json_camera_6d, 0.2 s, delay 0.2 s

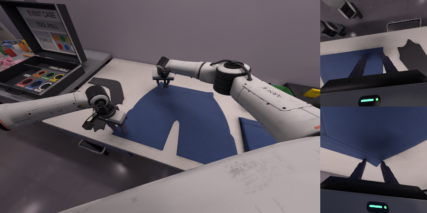R 21 -169 779, 1 13 99, -100 -3 1, 55. L -212 126 567, 0 62 79, -96 -23 18, 55. Base. Head -15 52. Camera 1360, 0 -62 -79
{"right": {"position": [0.021, -0.169, 0.779], "rotation": [-0.029, 0.991, -0.134, -1.000, -0.027, 0.013], "gripper": 0.055}, "left": {"position": [-0.212, 0.126, 0.567], "rotation": [-0.290, 0.753, -0.590, -0.957, -0.228, 0.180], "gripper": 0.055}, "base": [0.000, 0.000, 0.000], "head": [-0.263, 0.907]}

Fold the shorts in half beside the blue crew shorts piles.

{"right": {"position": [0.021, -0.169, 0.779], "rotation": [-0.029, 0.991, -0.134, -1.000, -0.027, 0.013], "gripper": 0.055}, "left": {"position": [-0.212, 0.128, 0.569], "rotation": [-0.290, 0.754, -0.589, -0.957, -0.228, 0.179], "gripper": 0.055}, "base": [0.000, 0.000, 0.000], "head": [-0.263, 0.907]}
